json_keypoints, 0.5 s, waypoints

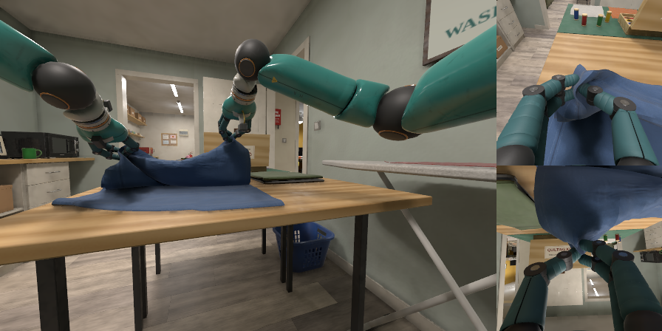R 700 -139 173, 83 1 -55, -1 100 0, 0, tips 0 -5 142, 12 7 145, -12 5 144. L 745 176 117, 89 0 -46, 1 -100 1, 0, tips 0 6 142, 12 -8 144, -12 -9 145. Base. Camera 175 -27 110, 95 -30 -6, -30 -95 0
{"right": {"points": [599.5, -139.7, 238.7, 699.7, -149.0, 172.6, 699.6, -129.0, 172.6], "thumb": [0.0, -5.5, 142.4], "index": [11.5, 7.1, 145.2], "middle": [-11.5, 5.4, 143.9]}, "left": {"points": [638.1, 176.2, 171.8, 744.8, 166.3, 116.7, 744.7, 186.3, 116.6], "thumb": [0.0, 6.3, 141.8], "index": [11.5, -7.8, 144.3], "middle": [-11.5, -8.5, 144.5]}, "base": [0.0, 0.0, 0.000]}

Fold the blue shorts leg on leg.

{"right": {"points": [554.8, -140.5, 196.6, 655.1, -149.9, 130.6, 654.9, -129.9, 130.5], "thumb": [0.0, 14.6, 130.2], "index": [11.5, -11.8, 135.9], "middle": [-11.5, -9.7, 136.0]}, "left": {"points": [611.8, 178.5, 146.4, 719.4, 168.8, 93.2, 719.2, 188.8, 93.1], "thumb": [0.0, -13.6, 129.9], "index": [11.5, 8.8, 136.1], "middle": [-11.5, 9.1, 135.6]}, "base": [-0.1, 0.0, 0.000]}
